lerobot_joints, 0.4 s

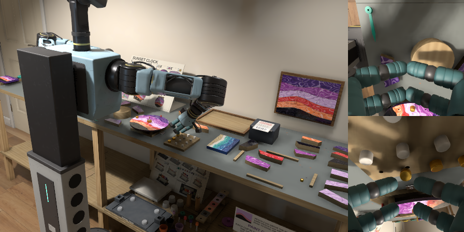R joints 84 68 -112 106 -62 46 27, 422 -194 37, 0 59 -81, -99 13 10, 16, tips 19 -16 109, 19 16 109, -19 16 109, -19 -16 109. L joints 106 65 -112 124 -89 79 58, 396 235 126, 0 0 -100, 100 0 0, 0, tips 19 7 108, 19 -6 109, -19 -6 108, -19 7 108. Torso joints 725. Base. Camera -676 -919 649, 77 52 -38, 57 -82 4
{"right_j1.pos": 84.1, "right_j2.pos": 68.0, "right_j3.pos": -111.8, "right_j4.pos": 105.7, "right_j5.pos": -61.5, "right_j6.pos": 46.3, "right_j7.pos": 26.9, "right_grip.pos": 15, "right_thumb_x.pos": 18.6, "right_thumb_y.pos": -16.4, "right_thumb_z.pos": 108.9, "right_index_x.pos": 18.6, "right_index_y.pos": 16.1, "right_index_z.pos": 109.4, "right_middle_x.pos": -18.6, "right_middle_y.pos": 16.3, "right_middle_z.pos": 109.1, "right_ring_x.pos": -18.6, "right_ring_y.pos": -16.2, "right_ring_z.pos": 109.1, "left_j1.pos": 105.6, "left_j2.pos": 64.8, "left_j3.pos": -112.1, "left_j4.pos": 123.9, "left_j5.pos": -89.3, "left_j6.pos": 79.5, "left_j7.pos": 57.7, "left_grip.pos": 0, "left_thumb_x.pos": 18.5, "left_thumb_y.pos": 7.4, "left_thumb_z.pos": 108.2, "left_index_x.pos": 18.6, "left_index_y.pos": -5.6, "left_index_z.pos": 108.8, "left_middle_x.pos": -18.6, "left_middle_y.pos": -6.5, "left_middle_z.pos": 108.0, "left_ring_x.pos": -18.6, "left_ring_y.pos": 6.6, "left_ring_z.pos": 108.3, "t1.pos": 725.4, "forward.pos": 0.0, "left.pos": 0.0, "turn_left.pos": 0.0}

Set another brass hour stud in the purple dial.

{"right_j1.pos": 79.7, "right_j2.pos": 67.8, "right_j3.pos": -109.6, "right_j4.pos": 102.9, "right_j5.pos": -54.0, "right_j6.pos": 44.9, "right_j7.pos": 18.4, "right_grip.pos": 14, "right_thumb_x.pos": 18.6, "right_thumb_y.pos": -16.3, "right_thumb_z.pos": 108.9, "right_index_x.pos": 18.6, "right_index_y.pos": 16.6, "right_index_z.pos": 108.7, "right_middle_x.pos": -18.6, "right_middle_y.pos": 16.2, "right_middle_z.pos": 109.2, "right_ring_x.pos": -18.6, "right_ring_y.pos": -16.7, "right_ring_z.pos": 109.3, "left_j1.pos": 105.6, "left_j2.pos": 64.8, "left_j3.pos": -112.1, "left_j4.pos": 123.9, "left_j5.pos": -89.3, "left_j6.pos": 79.5, "left_j7.pos": 57.6, "left_grip.pos": 0, "left_thumb_x.pos": 18.5, "left_thumb_y.pos": 7.2, "left_thumb_z.pos": 107.3, "left_index_x.pos": 18.6, "left_index_y.pos": -4.5, "left_index_z.pos": 107.7, "left_middle_x.pos": -18.6, "left_middle_y.pos": -5.3, "left_middle_z.pos": 106.8, "left_ring_x.pos": -18.6, "left_ring_y.pos": 5.5, "left_ring_z.pos": 106.9, "t1.pos": 725.4, "forward.pos": 0.0, "left.pos": -0.1, "turn_left.pos": 0.0}
